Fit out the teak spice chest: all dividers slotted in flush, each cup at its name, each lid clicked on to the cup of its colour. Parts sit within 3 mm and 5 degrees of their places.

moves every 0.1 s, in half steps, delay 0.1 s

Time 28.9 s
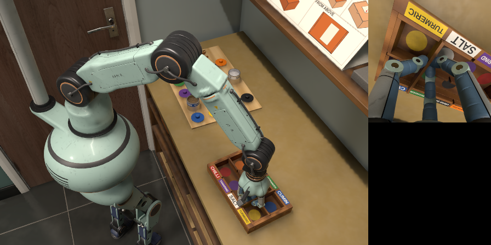C549 R549761388504600499456503590000t500489646i505504645m495504646e494637417

R499502503
R499502503m524485479
R498504501
hold
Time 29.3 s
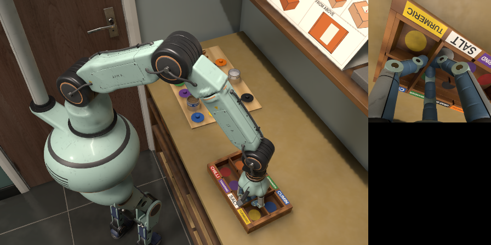C549 R549762388504600499456503590000t500489646i505504645m495504646e494637417

R501502497
R502502495
R502504495
R501504497
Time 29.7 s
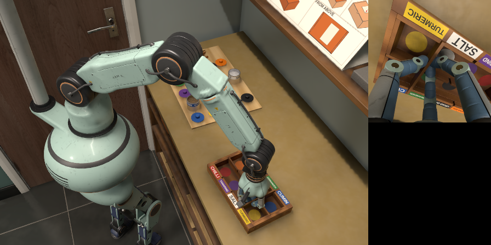C549 R550762388504600499456503590000t500490646i505505645m495505646e494637417

R500506500
R498508501
hold
hold
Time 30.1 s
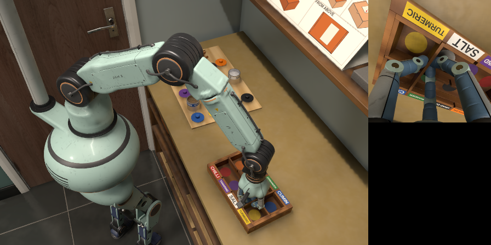C549 R550763388504600499456503590000t500489646i505504645m495504646e494638417

hold
R500502500499500503500
R500504500498500505500t500516491i481488485m519488485
R498504501t500506497i493496496m507496496
R497502503t500499500i501500500m499501500
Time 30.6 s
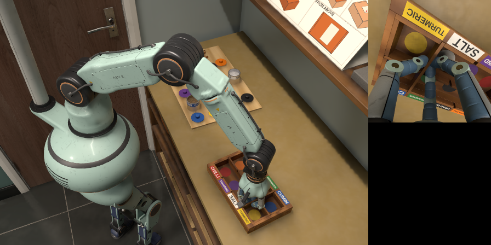C549 R550763388502600498456503590000t500489646i505504645m495504646e495639417

Rt500497500i502502500m497502500
Rt500496500i504502500m496503500
Rt500495500i505503500m492504501
Ri505502500m490504501
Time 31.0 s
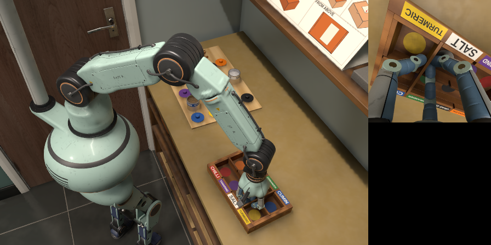C549 R549764388502600498456503590006t500485646i508506646m494505645e495639417

Rt500499500m489504502
R503498501t500501500i503501501m488505503
R503480503t500502500m487505504
R500460509t500498500i504502500m484506504
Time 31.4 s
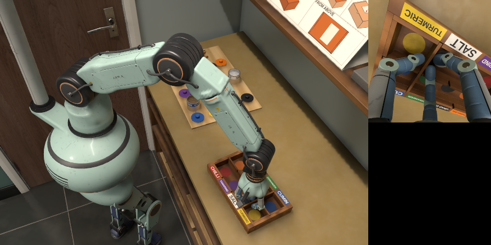C549 R549763388502600498456503590014t500482647i513508646m491507644e495638417

R492456536m488504503
R483464566500502500500m499500501
R476478589m505498499
R473492603m507498499
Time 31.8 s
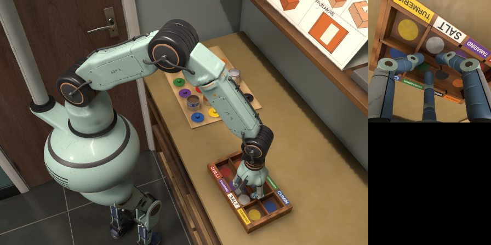C549 R547755396502600498456503590027t500481647i517510646m476512648e492630423

R473498608501502502500
R471498609
R472498606503502501500
R472498606
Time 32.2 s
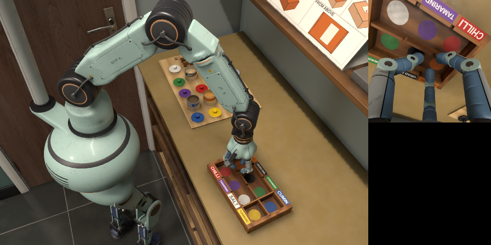C549 R541754419502600498457503590023t500480647i517510646m483510647e489623436

R472498606
R471498609500502500500
R470500607
R472500606503502501500
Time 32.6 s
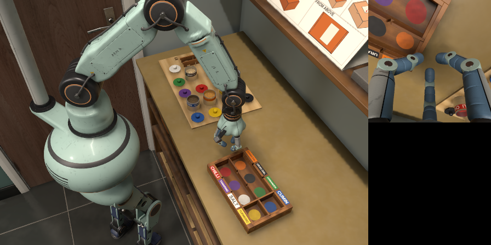C549 R535753443502600498459503591023t500480647i517510646m483510647e486618450

R471498609
R473498608503502501500
R471498609
R471498609501502502500
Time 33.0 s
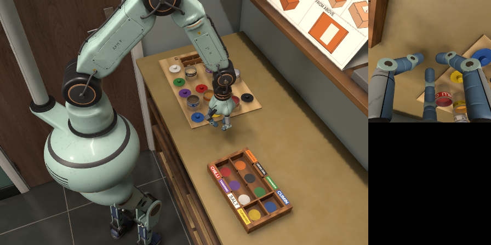C549 R528753467501600498460502592023t500480647i517510646m483510647e483616463

R473498608
R473500608502502499500
R471500609
R470498607503502501500
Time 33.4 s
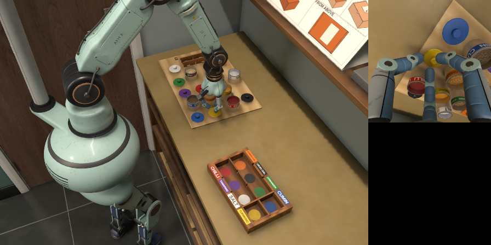C549 R522753490501600498461502592023t500480647i517510646m483510647e479616476

R471498604
R472500606503502501500
R471500609
R471498609501502502500
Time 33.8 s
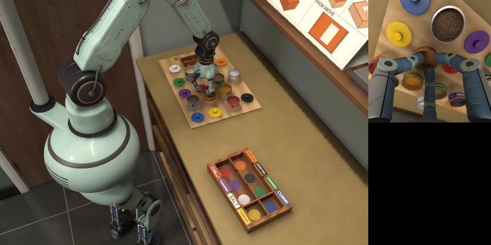C549 R515753514501600499463501593023t500480647i517510646m483510647e474618488

R472498606
R472500606502502499500
R471500609502502499500
R470500607503502501500
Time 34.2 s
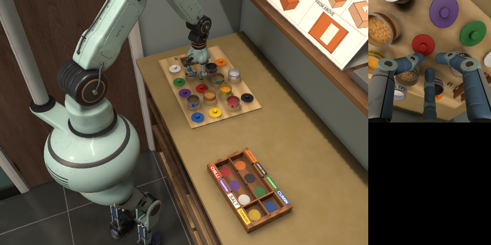C549 R509752538501600499464501593023t500480647i517510646m483510647e469623500

R472498606503502501500
R472500606
R474508601502502499500
R476518591
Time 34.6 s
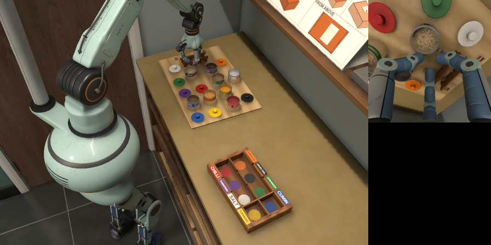C549 R502752562500600499465501594023t500480647i517510646m483510647e465630511

R484532559
R493540525503502501500
R500526504
R502508499
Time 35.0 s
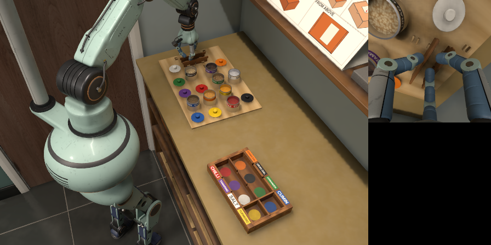C549 R499758575500600500467500594023t500480647i517510646m483510647e463640519

hold
hold
R500512500500498500500
R498524501t500505500i497498500m505497500
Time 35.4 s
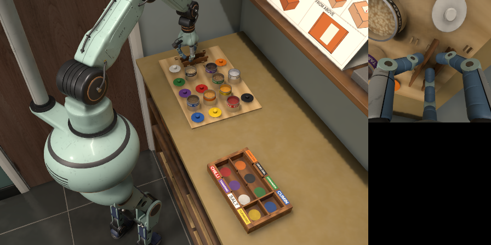C549 R499759575500600500467500594023t500480647i517510646m483510647e464641519

R498526501
R500520500t500505500i497498501m505497500
R500512500t500505500i496498500m505497499
Rt500505500i496497500m505497500
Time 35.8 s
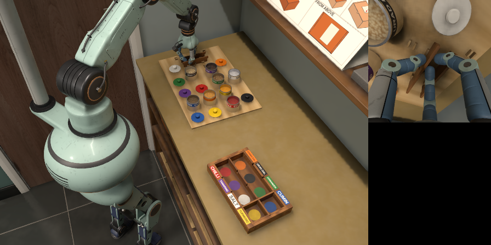C549 R499764575500600500466500594015t500485647i514509647m488508647e464644520

Rt500505500i495497500m505497500
Rt500499500i496497500m500499500
Rt500499499i495497499
Ri494496499m498500499
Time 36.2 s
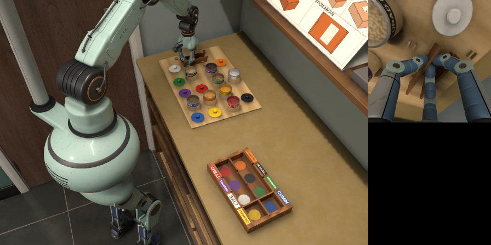C549 R499765575500600500466500594007t500488648i510506647m491506648e464644521

hold
Rt500506498i495497497m507496497
Rt500515493i487491490m517490490
Rt500522487i479486481m525485481
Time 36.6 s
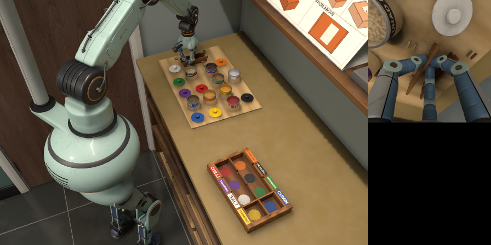C549 R499765575500600500466500594005t500487647i506505647m491506646e464644521

R500496500t500522486i477484479m525485479
R500474500i476485479m524485480
R501450497t500521487
R505436482500498500500
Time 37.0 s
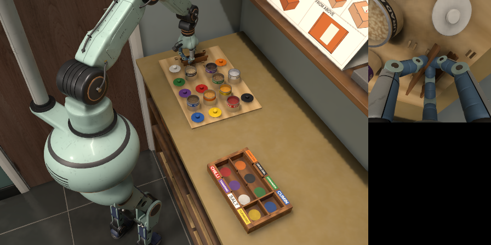C549 R499763575500600500466500594000t500489646i505504645m495504645e464643520

R509434461
R516450432
R523468407498498501500
R524486396
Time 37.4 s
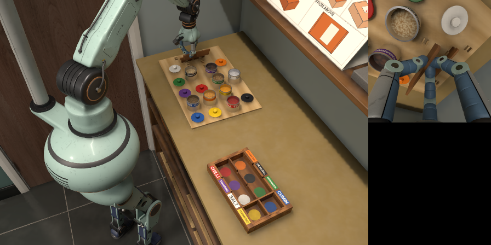C549 R501750567500600501465500594000t500489646i505504645m494504645e463631512

R525496393
R525500393500498500500
R525498393
R527498392498498501500
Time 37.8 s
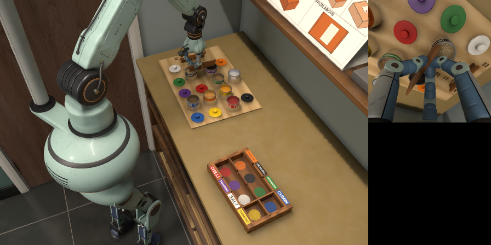C549 R506748543500600501464499593000t500489646i505504645m494504645e466621500

R525500393
R527500392
R527498392497498499500
R527498392
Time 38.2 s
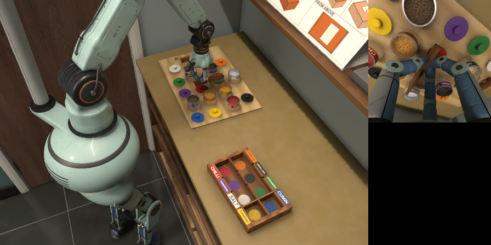C549 R512748519500600501463499593000t500489646i505504645m494504645e470616489

R525500393498498501500
R525500393
R525500393
R525498393499498498500
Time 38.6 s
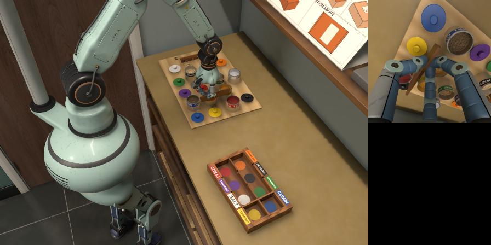C549 R518748495499600500462500592000t500489646i505504645m494504645e474613477

R525498393
R525500393498498501500
R527500392
R527500392
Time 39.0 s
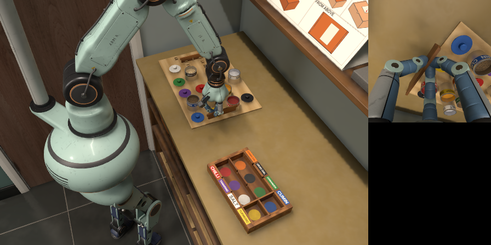C549 R524747472499600500460499592000t500489646i505504645m494504645e478612464

R525500393497498499500
R525500393
R525498393
R525498393500498500500
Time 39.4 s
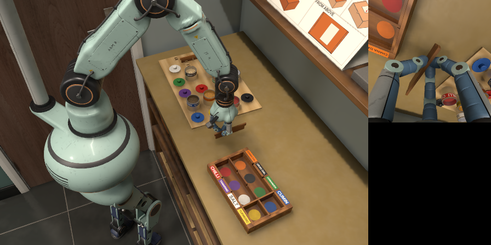C549 R530747448499600500459500591000t500489646i505504645m494504645e481613452

R526500390
R525500393
R527500392497498499500
R526504395
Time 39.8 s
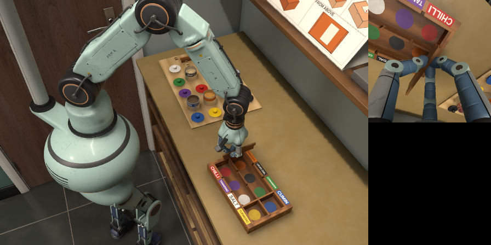C549 R535747424499600501458499591000t500489646i505504645m494504645e484617438

R523510403
R518522427
R510532458
R504526483
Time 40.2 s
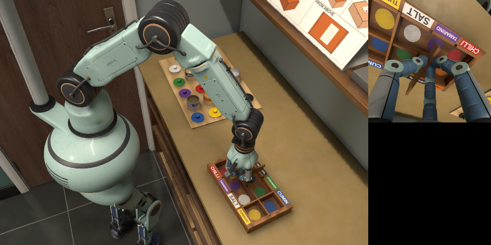C549 R540750403499600500458500591000t500489646i505504645m494504645e487623427

R500516496
R500508500
R501506502
R501504502500498500500
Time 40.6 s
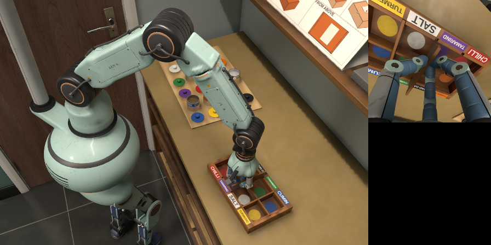C549 R541754401500600500458500591000t500489646i505504645m494504645e489626425

hold
hold
R500504500498498496500
R498508501497498493500
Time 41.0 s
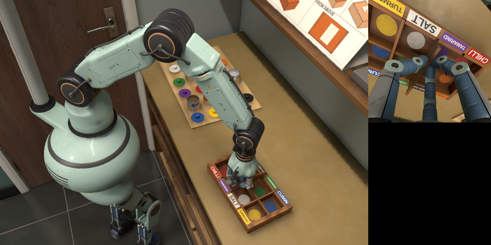C549 R541754401499600500457500590000t500489646i505504645m494504645e489626425

R498508501499498494500
R500506500
R500506500
R500508500
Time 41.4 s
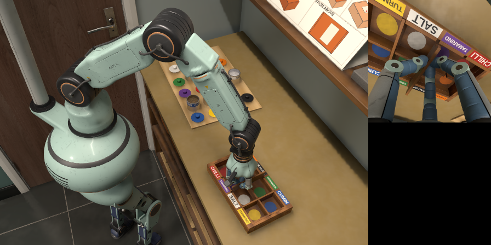C549 R541756401503600499456503590000t500489646i505504645m494504645e489626425

R497506499
R495502498
R497504499
R498506501
